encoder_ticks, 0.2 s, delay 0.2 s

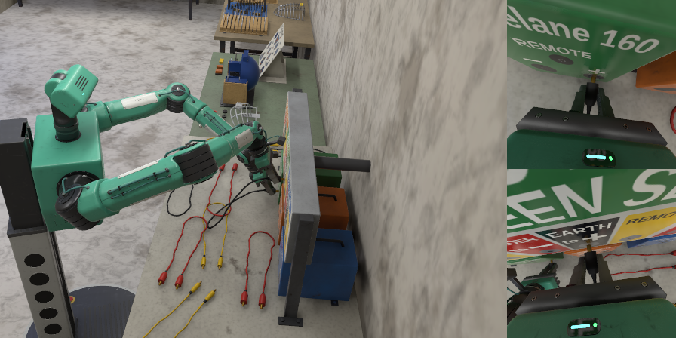R joints 124 21 -124 86 93 -67 81, 732 -142 254, 47 -17 -87, -33 -95 0, 22. L joints 96 15 -117 70 81 -43 46, 798 41 48, 50 -18 -85, -33 -94 0, 22. Torso joints 623. Base. Camera 176 -1454 1287, 28 77 -58, 95 -29 7
3454,2285,636,3029,3106,1289,2964,22,3140,2218,720,2848,2967,1556,2569,22,623,0,0,2048

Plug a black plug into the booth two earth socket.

3442,2282,639,3000,3108,1289,2941,0,3128,2202,730,2808,2984,1554,2538,0,623,0,0,2048
